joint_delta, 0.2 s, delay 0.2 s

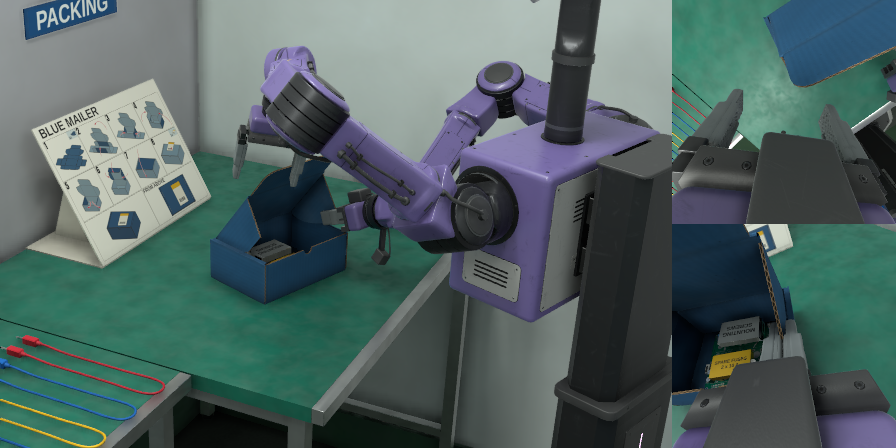R joints 100 9 59 111 -125 -103 155, 536 23 109, 93 1 -38, 0 -100 -1, 6. L joints 156 48 38 114 -42 -81 32, 495 236 266, 29 -1 -96, -58 -80 -17, 92. Torso joints 706. Base. Camera -782 1397 929, 63 -66 -40, -71 -70 4

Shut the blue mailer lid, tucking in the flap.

R500499499499499502499494 L409402582337643386295500 B500500500
